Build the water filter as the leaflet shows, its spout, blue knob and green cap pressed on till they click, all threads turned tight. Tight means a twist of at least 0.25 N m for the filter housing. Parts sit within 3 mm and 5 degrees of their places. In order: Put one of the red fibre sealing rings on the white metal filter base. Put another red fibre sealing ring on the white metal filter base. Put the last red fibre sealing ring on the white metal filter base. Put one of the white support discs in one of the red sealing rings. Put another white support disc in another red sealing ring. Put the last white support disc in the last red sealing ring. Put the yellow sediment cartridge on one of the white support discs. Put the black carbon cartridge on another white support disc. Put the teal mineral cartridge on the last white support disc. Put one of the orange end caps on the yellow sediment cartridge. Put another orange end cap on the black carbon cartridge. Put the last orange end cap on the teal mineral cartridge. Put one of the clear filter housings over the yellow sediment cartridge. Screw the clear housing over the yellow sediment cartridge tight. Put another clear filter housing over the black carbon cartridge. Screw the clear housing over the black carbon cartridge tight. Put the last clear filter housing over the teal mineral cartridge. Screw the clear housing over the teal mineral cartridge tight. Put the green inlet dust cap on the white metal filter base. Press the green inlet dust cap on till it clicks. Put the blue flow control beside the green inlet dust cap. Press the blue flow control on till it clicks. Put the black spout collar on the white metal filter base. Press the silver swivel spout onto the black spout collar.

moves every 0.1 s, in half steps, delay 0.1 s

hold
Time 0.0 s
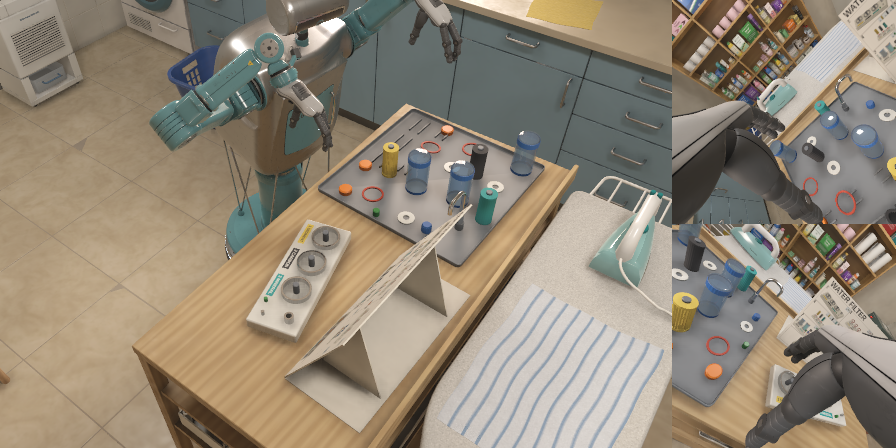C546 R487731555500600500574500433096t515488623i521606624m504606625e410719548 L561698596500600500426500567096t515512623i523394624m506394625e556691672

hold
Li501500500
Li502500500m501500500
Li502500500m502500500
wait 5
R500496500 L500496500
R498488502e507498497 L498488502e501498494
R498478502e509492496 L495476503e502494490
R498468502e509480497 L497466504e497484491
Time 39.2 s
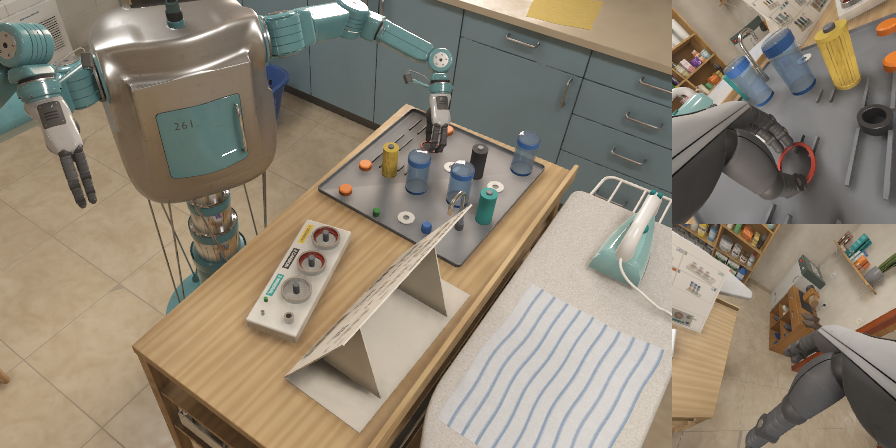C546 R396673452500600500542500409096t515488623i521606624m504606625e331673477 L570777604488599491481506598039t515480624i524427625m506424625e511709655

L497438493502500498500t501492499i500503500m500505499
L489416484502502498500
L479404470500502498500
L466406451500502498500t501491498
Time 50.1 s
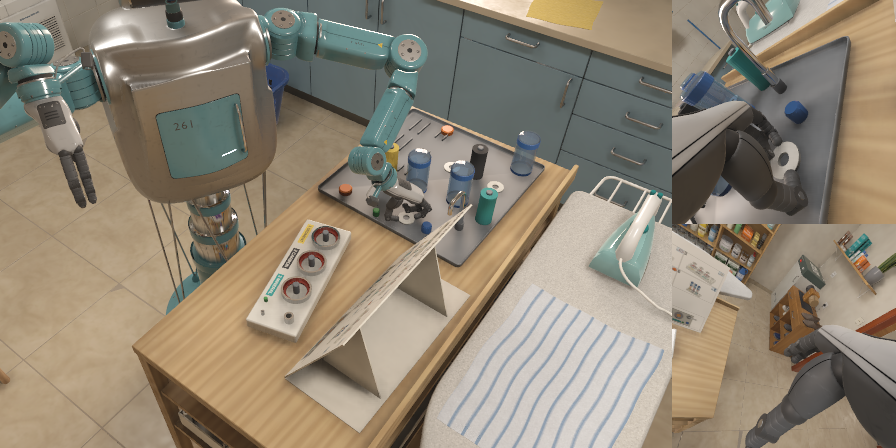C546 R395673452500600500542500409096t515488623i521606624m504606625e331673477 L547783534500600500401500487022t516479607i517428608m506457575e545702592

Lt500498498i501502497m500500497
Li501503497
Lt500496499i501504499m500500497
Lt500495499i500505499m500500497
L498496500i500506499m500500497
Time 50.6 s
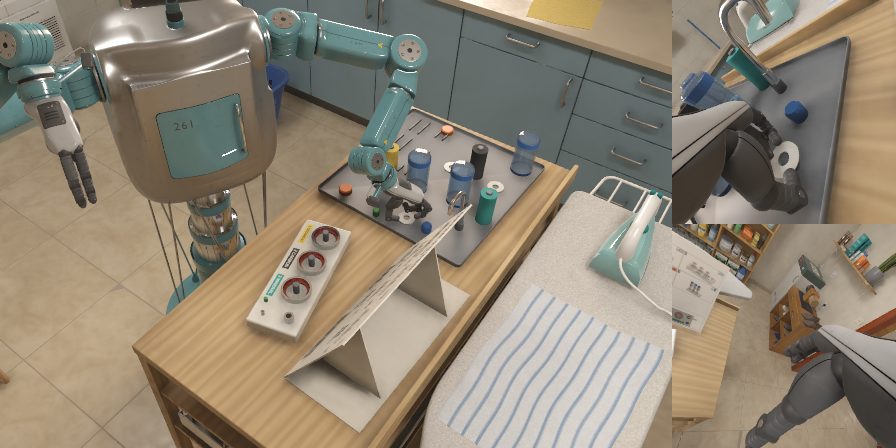C546 R396673452500600500542500409096t515488623i521606624m504606625e331673477 L547783534500600500401500487022t517479606i517427607m506457572e545702592

L494484497500502500500t500494499m500500497
L481472491500508500500m500500497
L455468480500518500500
L431468467500526500500i501506498m500500497
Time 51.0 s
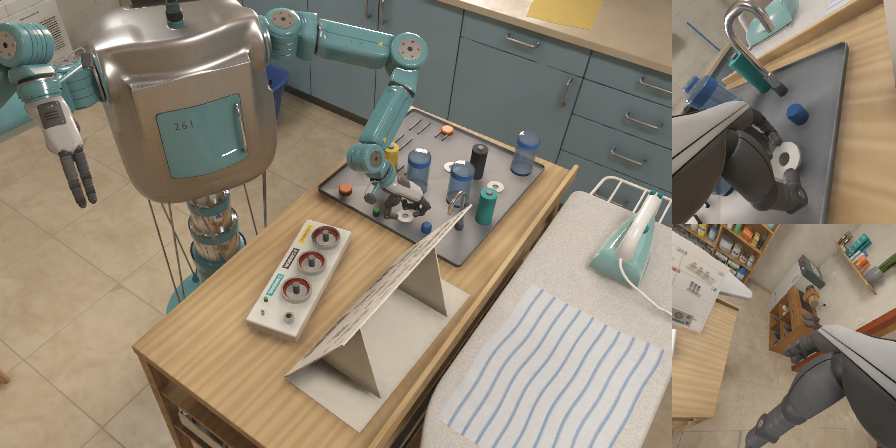C546 R396673452500600500542500409096t515488623i521606624m504606625e331673477 L545780533500600500401500490022t517479607i517428608m506456568e545702592

L416468460500532500500
L410468457500534500500m500500497e493500448
L408468457500536500500e490498441
L408468457500536500500e485500436
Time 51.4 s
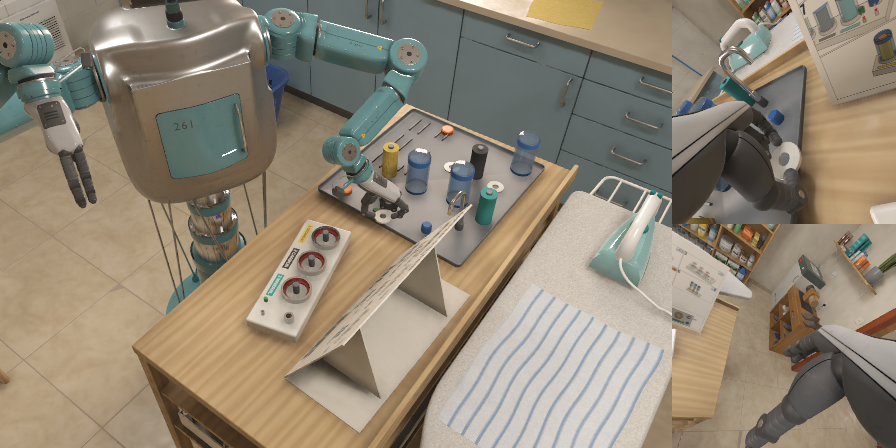C546 R396673452500600500542500409096t515488623i521606624m504606625e331673477 L529774525500600500401500511022t517479607i517428608m506456565e544702584

L408468457502534500500m500499499e484502434
L408470457502534500500e478504431
L406474457500534500500e474502428
L415486462500532502500e471502436
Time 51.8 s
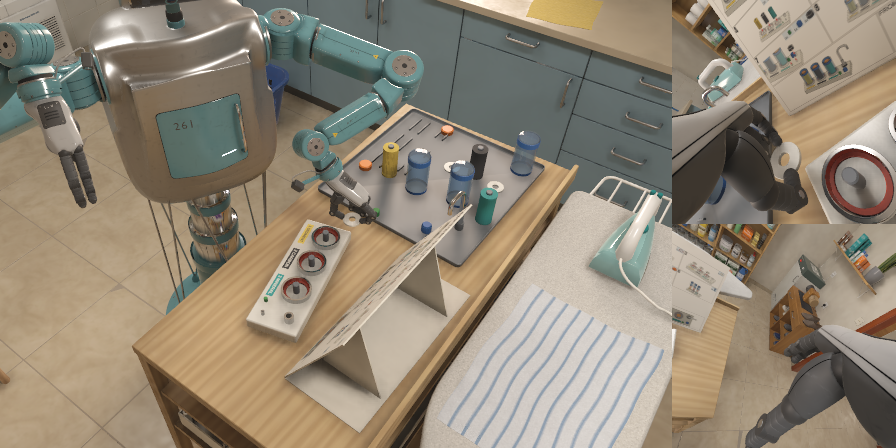C546 R396673452500600500542500409096t515488623i521606624m504606625e331673477 L509767516501600500407500536022t517479607i517428608m506456563e540702570

L440510473500524502500
L468524484500516500500
L487520494
hold
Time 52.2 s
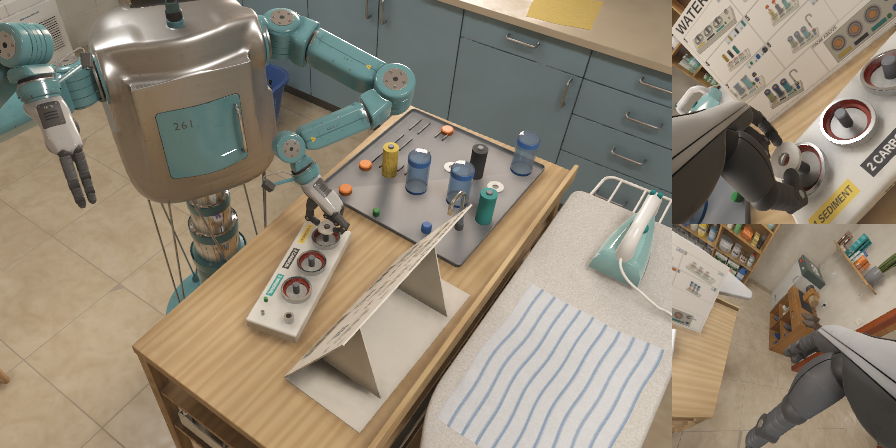C546 R395673452500600500542500409096t515488623i521606624m504606625e331673477 L496767510500600500415500553022t517479607i517428608m506455563e535704560

hold
hold
L502502502498500502500
L504506503497500504500
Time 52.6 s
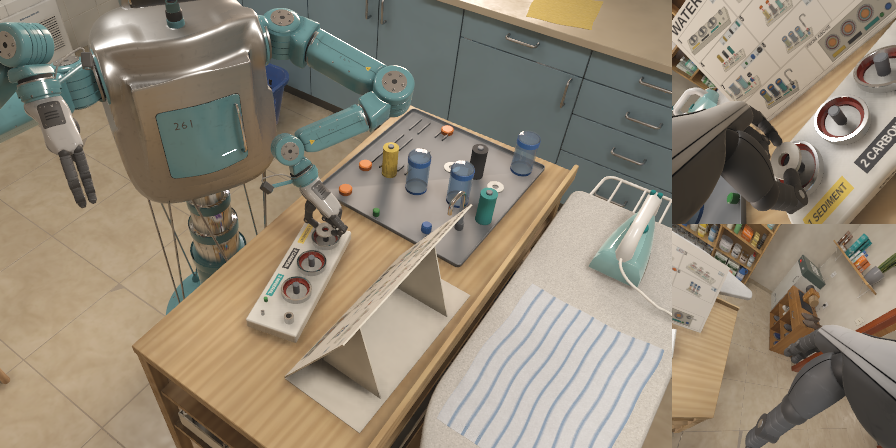C546 R396673452500600500542500409096t515488623i521606624m504606625e331673477 L496768510500600500415500553022t517479607i517428608m506455563e535705560

L502512502
L500516500
L500518500
L500516500
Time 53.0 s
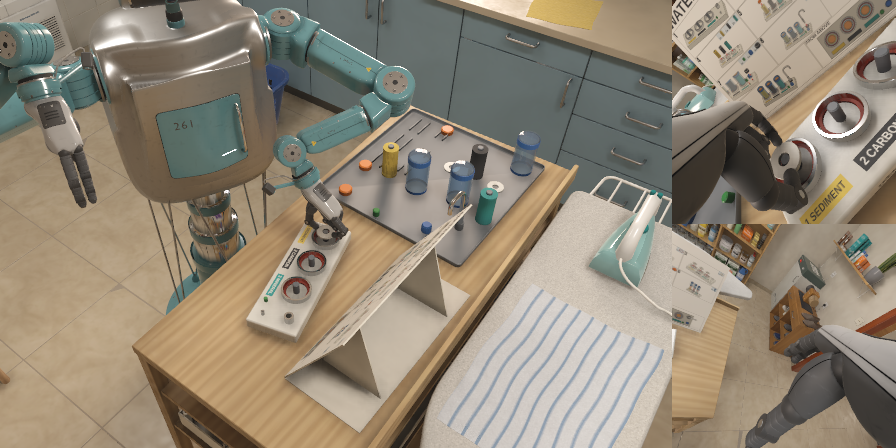C546 R396673452500600500542500409096t515488623i521606624m504606625e331673477 L496771510499600499415500553022t517479607i517428608m506455563e536706561

L500512500
L500510500
hold
hold
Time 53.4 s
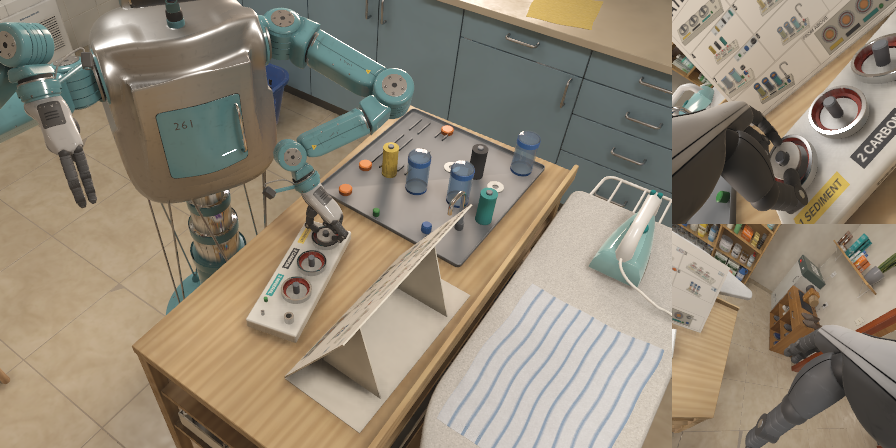C546 R396673452500600500542500409096t515488623i521606624m504606625e331673477 L496774510499600499415500553022t517479607i517428608m506455563e535707561

hold
Lt500497499i501503499
Lt501500500i500501500
Lt500501500i500499500
Lt500502500i500498500
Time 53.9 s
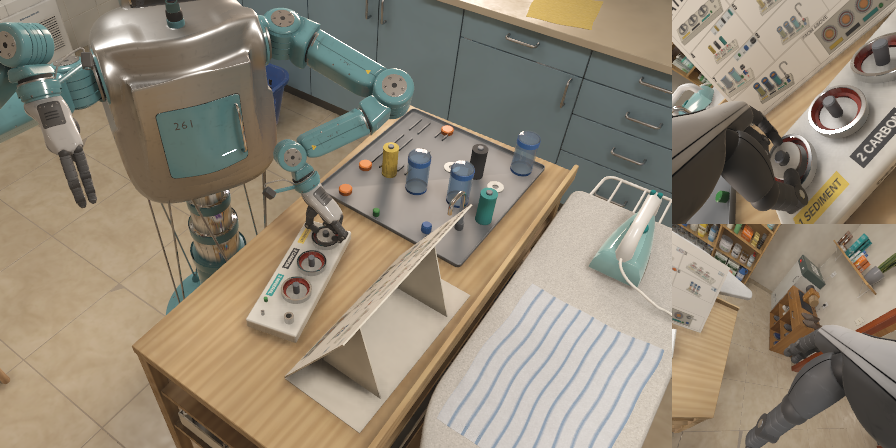C546 R396673452500600500542500409096t515488623i521606624m504606625e331673477 L496774510499600499415500553022t517479607i517428608m506455563e535707561

Lt499503500i499497500
Lt499504500i499496500m500501505
Lm500500506
Lm500500507
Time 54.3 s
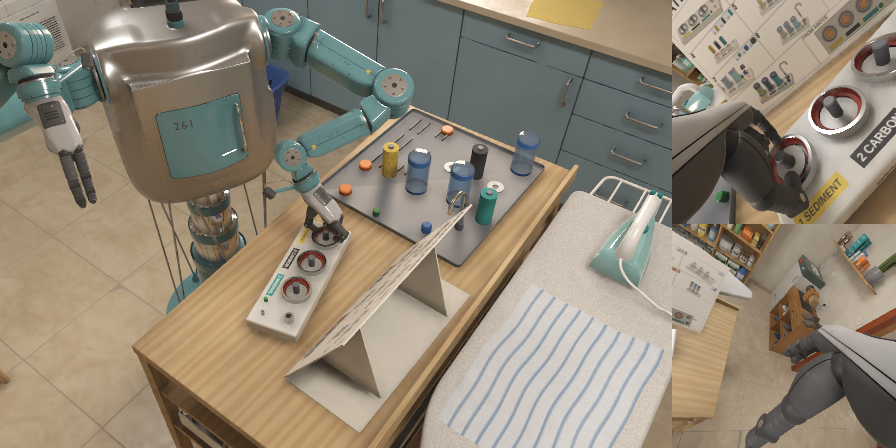C546 R396673452500600500542500409096t515488623i521606624m504606625e331673477 L496774510499600499415500553027t516482607i516424608m506456565e535707561

L504492501m500500506
L509478504500498500500m500501505
L532470516500492500500
L564470530500488500500m500500502e532468557
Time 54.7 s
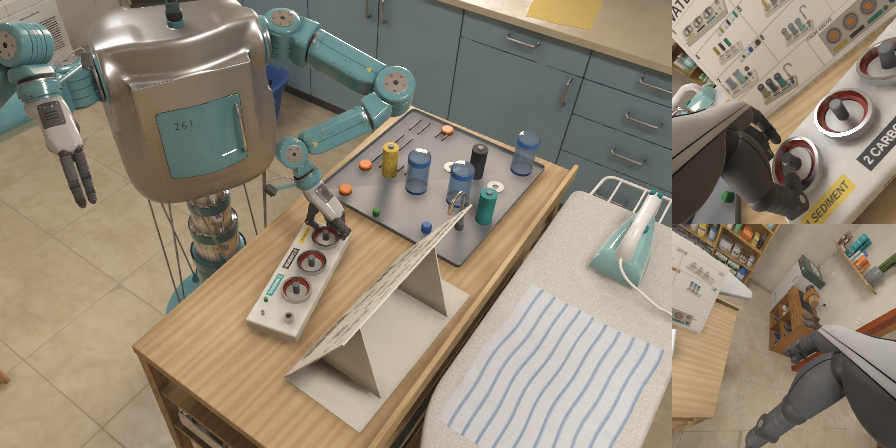C546 R395673452500600500542500409096t515488623i521606624m504606625e331673477 L497771511499600499415500552028t516483607i516423608m506457573e536706562

L588474540500484500500e540462582
L597476546500484500500e535464596
L599474546500484500500e528466601
L601474547500484500500
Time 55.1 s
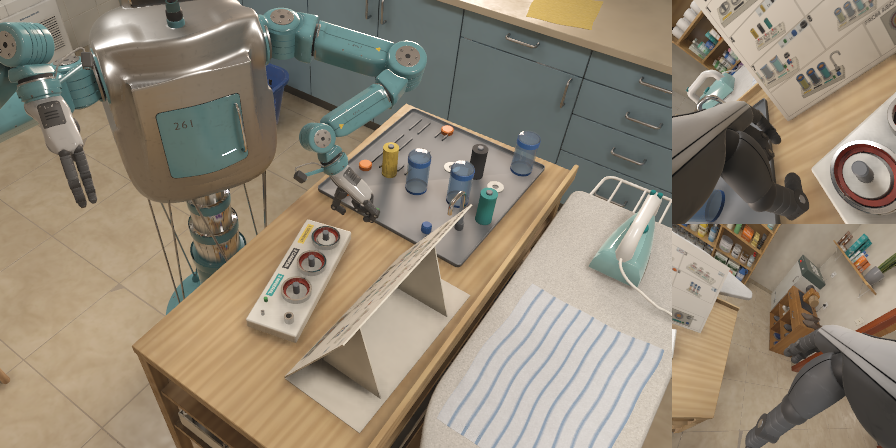C546 R396673452500600500542500409096t515488623i521606624m504606625e330673477 L516765520499600499410500543028t516483607i516423608m506456574e543699578

L601476547500482498500
L602474545500482498500
L601476547502482500500
L601476547502484500500
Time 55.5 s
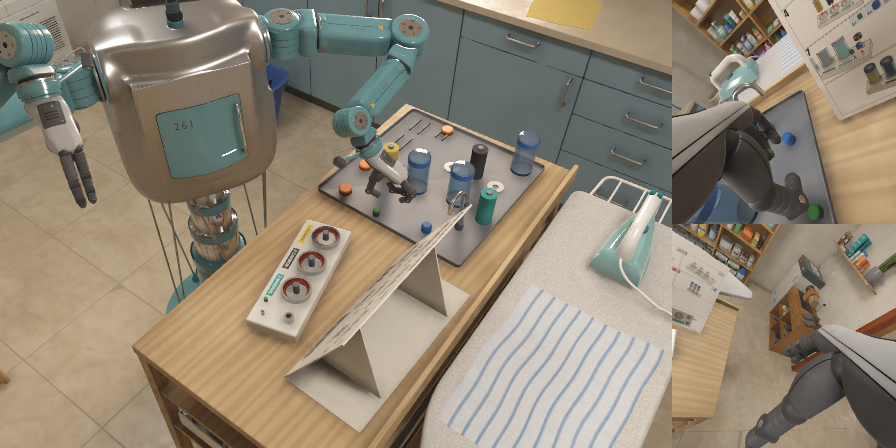C546 R396673452500600500542500409096t515488623i521606624m504606625e331673477 L537760529499600499405500531028t516483607i516423608m506456574e546694599

L601476547500484498500
L602474545500482498500
L599474546500482500500
L599474546500484500500
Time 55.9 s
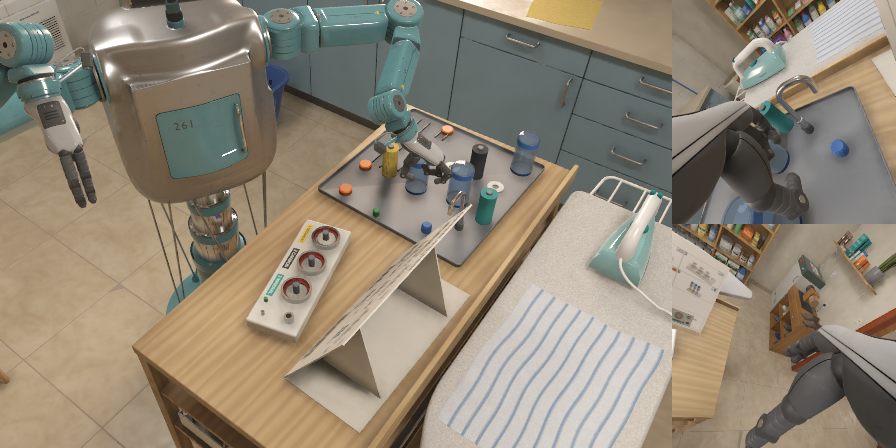C546 R395673452500600500542500409096t515488623i521606624m504606625e331673477 L558754539499600499402499519028t516483607i516423608m506456574e544691614

L599476546500484498500
L601476547500482498500
L602476545500482498500
L601480547500482498500
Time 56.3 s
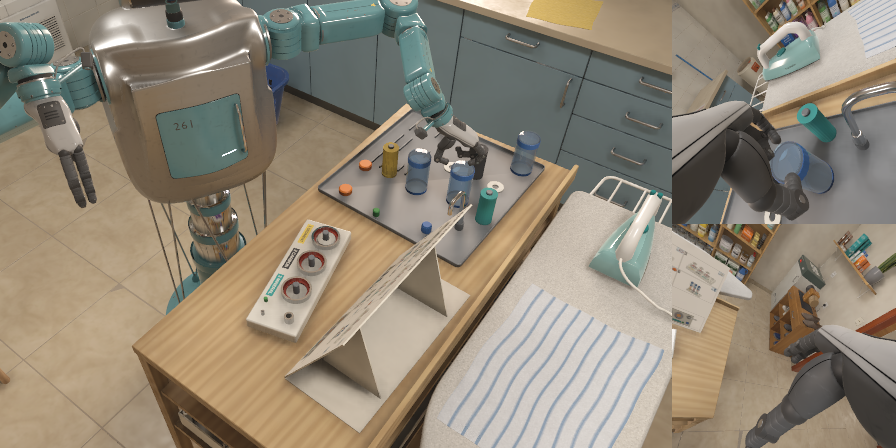C546 R395673452500600500542500409096t515488623i521606624m504606625e331673477 L580749549499600499400499506028t516483607i516423608m506456574e541689622

L601490547500484498500
L601506547500484500500
L588530540500484500500
L568564531500482498500
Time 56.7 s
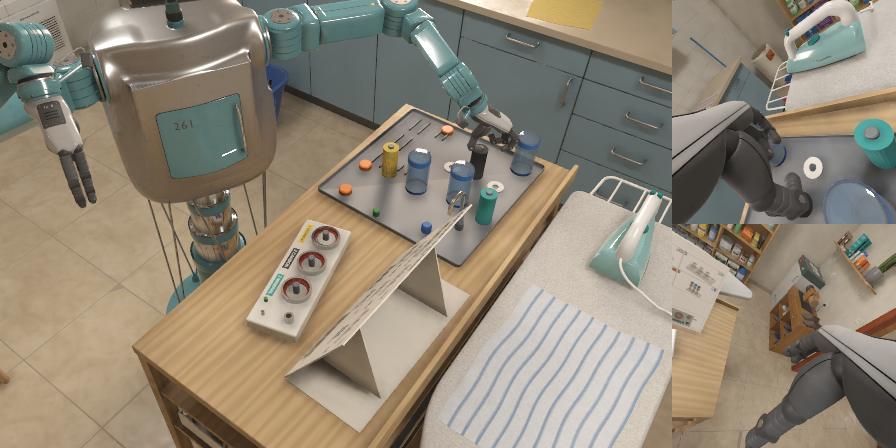C546 R395673452500600500542500409096t515488623i521606624m504606625e331673477 L601749559499600499400499494028t516483607i516423608m506456574e541689622

L543590518500482498500
L519606508500482498500e514520454
L504602501500486498500e513518452
L500584500500490498500
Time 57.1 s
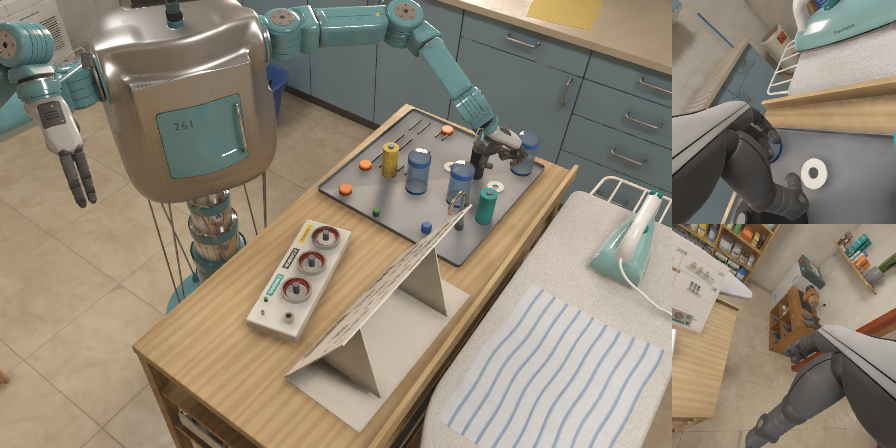C546 R396673452500600500542500409096t515488623i521606624m504606625e331673477 L609768562499600500402499482028t516483607i516423608m506456574e544692615

L498556500500494498500
L498526500
hold
L498500500
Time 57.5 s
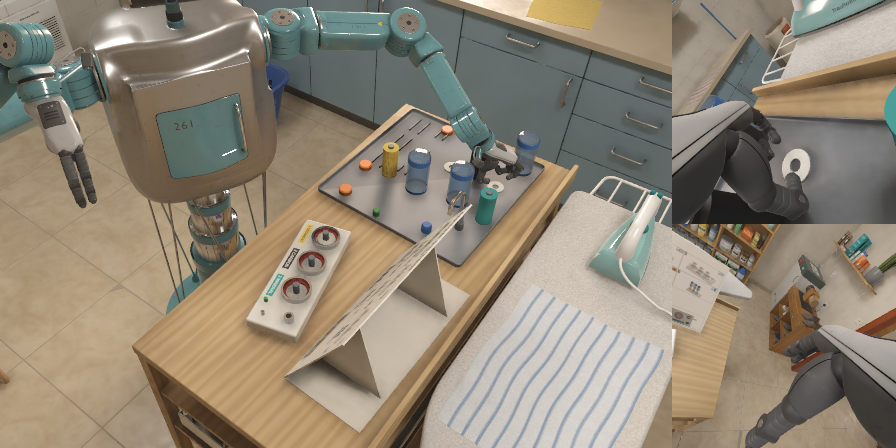C546 R396673452500600500542500409096t515488623i521606624m504606625e331673477 L609777562500600500402500478028t516483607i516423608m506456574e545694609

hold
L500502500
L500514500
L500528500500498502500
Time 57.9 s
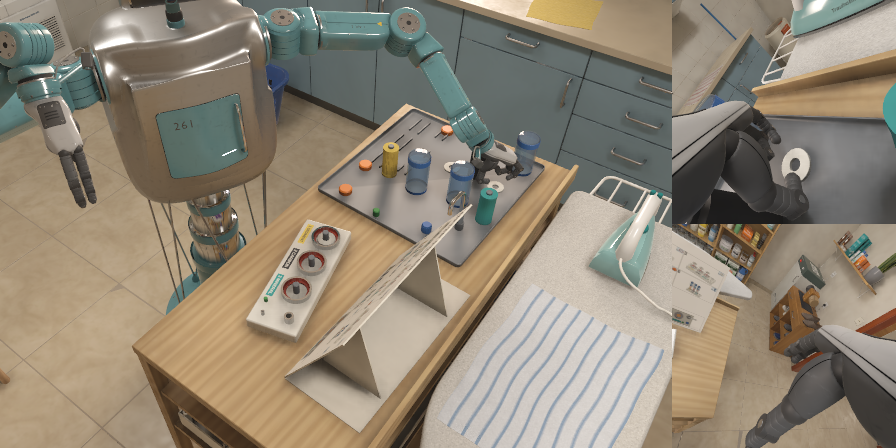C546 R396673452500600500542500409096t515488623i521606624m504606625e331673477 L609778562501600500402500478028t516483607i516423608m506456574e545695609

L500530500
L500524500
L498514500
hold
